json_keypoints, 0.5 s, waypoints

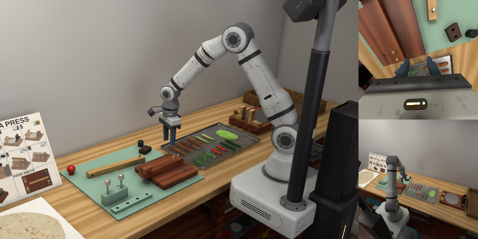R 535 162 115, 1 -1 -100, 98 -22 1, 46. Base. Camera -612 1223 890, 66 -64 -40, -69 -73 4
{"arm": {"points": [534.2, 162.9, 234.8, 502.6, 169.0, 114.6, 567.3, 154.6, 115.1]}, "base": [0.0, 0.0, 0.000]}

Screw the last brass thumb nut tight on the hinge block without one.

{"arm": {"points": [502.9, 365.9, 229.8, 471.0, 356.0, 109.8, 534.4, 375.3, 109.7]}, "base": [-0.1, 0.0, 0.000]}
